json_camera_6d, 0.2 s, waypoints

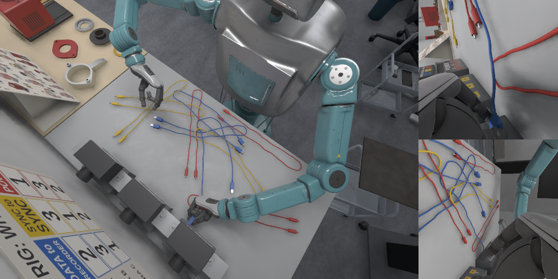R -217 -125 719, -25 87 42, 95 31 -8, 14, tips 15 26 125, 16 67 125, 6 43 74. L -61 287 715, -56 76 33, 70 65 -31, 1, tips 18 -35 123, 16 -58 126, 7 -45 63. Base. Camera 809, 4 -37 -93
{"right": {"position": [-0.217, -0.125, 0.719], "rotation": [0.196, -0.379, 0.904, 0.947, 0.311, -0.075], "gripper": 0.014, "thumb": [0.015, 0.026, 0.125], "index": [0.016, 0.067, 0.125], "middle": [0.006, 0.043, 0.074]}, "left": {"position": [-0.061, 0.287, 0.715], "rotation": [0.451, -0.059, 0.891, 0.695, 0.649, -0.309], "gripper": 0.001, "thumb": [0.018, -0.035, 0.123], "index": [0.016, -0.058, 0.126], "middle": [0.007, -0.045, 0.063]}, "base": [0.000, 0.000, 0.000]}

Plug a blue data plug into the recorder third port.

{"right": {"position": [-0.217, -0.124, 0.719], "rotation": [0.197, -0.379, 0.904, 0.947, 0.311, -0.075], "gripper": 0.014, "thumb": [0.015, 0.026, 0.125], "index": [0.015, 0.067, 0.125], "middle": [0.006, 0.044, 0.074]}, "left": {"position": [-0.065, 0.294, 0.712], "rotation": [0.470, -0.040, 0.882, 0.690, 0.639, -0.339], "gripper": 0.000, "thumb": [0.020, -0.070, 0.105], "index": [0.024, -0.020, 0.103], "middle": [0.006, -0.045, 0.063]}, "base": [0.000, 0.000, 0.000]}
